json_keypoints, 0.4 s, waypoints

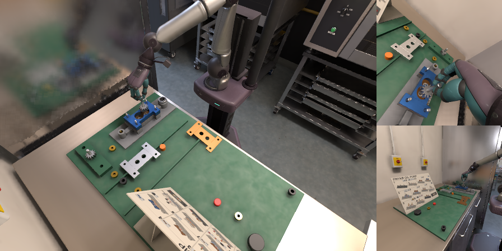R 484 -119 170, 4 1 -100, 100 6 4, 2, tips 15 38 124, 24 55 126, 6 55 126, -10 42 56, -22 41 51. Base. Camera 849 449 817, -47 -38 -79, -65 76 2
{"arm": {"points": [479.1, -120.6, 290.2, 472.7, -120.1, 169.8, 495.0, -118.9, 170.7], "thumb": [15.5, 37.6, 124.5], "index": [23.9, 54.8, 125.6], "middle": [6.2, 55.1, 125.8], "ring": [-10.4, 42.2, 56.2], "little": [-21.8, 41.3, 51.1]}, "base": [0.0, 0.0, 0.000]}

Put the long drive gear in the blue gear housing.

{"arm": {"points": [478.7, -120.6, 268.3, 473.6, -120.1, 148.0, 493.6, -119.0, 148.8], "thumb": [15.5, 48.9, 120.6], "index": [22.4, 49.1, 123.6], "middle": [5.4, 48.3, 122.0], "ring": [-10.6, 42.4, 55.8], "little": [-21.4, 41.3, 51.1]}, "base": [-0.1, 0.1, 0.000]}
